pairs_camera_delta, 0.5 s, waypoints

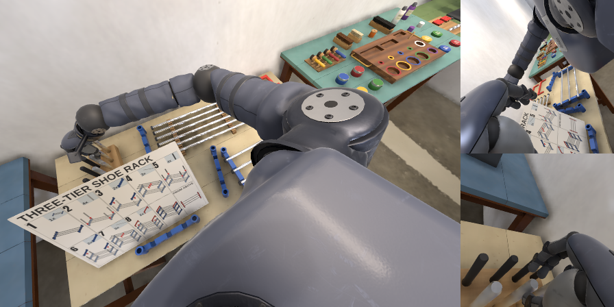R -482 9 574, -16 48 86, -99 -10 -13, 26, tips 15 27 124, 24 68 125, 6 68 125, -10 40 66, -21 39 60. L -335 258 179, 30 14 94, -64 76 9, 96, tips 15 12 123, 21 -106 124, 4 -106 125, -13 -107 122, -28 -104 102. Base. Head -50 63. Camera 684, 0 -45 -89

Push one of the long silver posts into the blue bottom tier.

R: position x=+0 y=+30 z=+59 rotation rx=+0.0 ry=+0.0 rz=+0.0 grip=+1 thumb thumb_x=+0 thumb_y=-1 thumb_z=+0 index index_x=+0 index_y=-1 index_z=+0 middle middle_x=+0 middle_y=+0 middle_z=+0 ring ring_x=+0 ring_y=+0 ring_z=+0 little little_x=+0 little_y=+1 little_z=+0 | L: position x=+0 y=+0 z=+0 | base forward=+0 left=+0 turn_left=+0.0
